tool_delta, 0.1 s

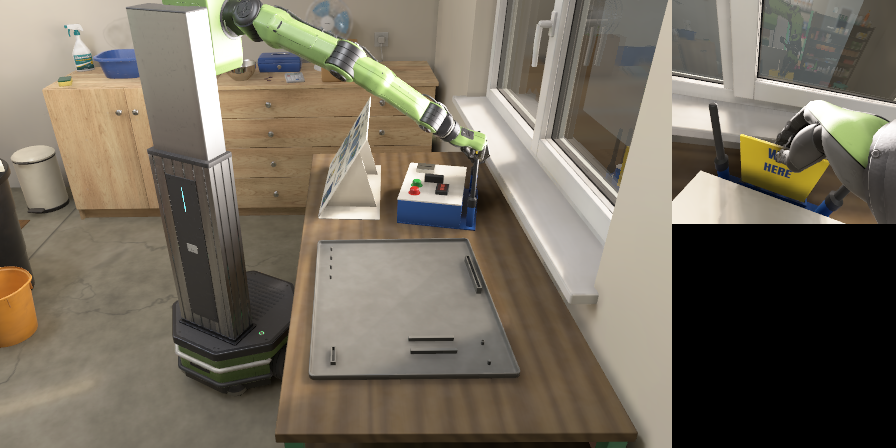R 411 653 1534, 26 90 34, 95 -17 -28, 0, tips 15 39 123, 25 53 125, 6 52 125, -10 43 56. Base. Camera 825, -1 49 87, 100 2 0

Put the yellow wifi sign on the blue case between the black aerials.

R493499516500500500500t505541475i494480489m498476484r500500500 B500500500
